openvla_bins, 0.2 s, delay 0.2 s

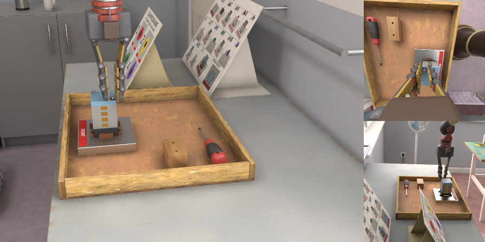R -155 -67 1054, 0 92 39, -96 11 -25, 16. Base. Camera 494, 0 -92 -40

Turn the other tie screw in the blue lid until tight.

129 127 129 128 46 93 30 128 128 128
